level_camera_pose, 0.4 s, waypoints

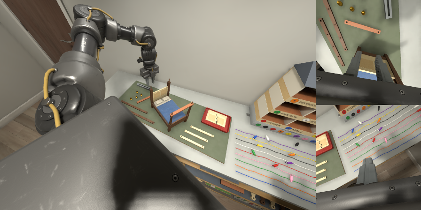R 538 438 -1, 37 82 44, 76 1 -65, 0. L -52 527 589, 0 100 0, 82 0 57, 32. Base. Head 46 53. Camera 1532, 0 80 60, 100 0 0
R634609250537582544576501435000 L487632397500600500582500557032 B500500500 E500500

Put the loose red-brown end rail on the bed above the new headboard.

L484641399500600500599500513032
